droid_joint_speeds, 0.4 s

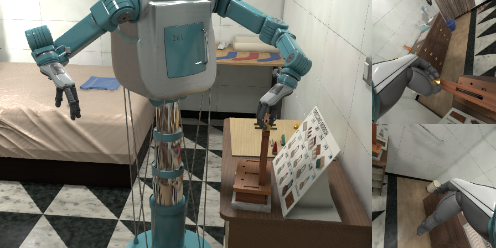R joints -43 33 71 123 76 -84 -21, 189 -540 395, -1 1 -100, 100 -1 -1, 96, tips 15 -12 123, 21 106 124, 4 106 125. L joints 71 11 -84 51 109 -58 -64, 517 2 310, -1 -4 -100, 2 100 -4, 18, tips 15 -31 124, 23 -64 125, 7 -65 125. Torso joints 553. Base. Camera 1310 -1065 832, -69 62 -38, 66 75 1

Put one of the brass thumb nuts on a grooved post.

[0.00, 0.01, 0.01, 0.00, 0.01, -0.01, 0.01, 0.00, 0.000, 0.000, 0.000, 0.000, 0.000, 0.000, 0.000, 0.000, 0.000, 0.19, 0.27, -0.45, 0.68, -0.45, 0.73, 1.45, 0.76, 0.001, 0.025, 0.004, 0.001, -0.012, 0.001, 0.001, -0.018, 0.004, -0.004, 0.000, 0.000, 0.000]
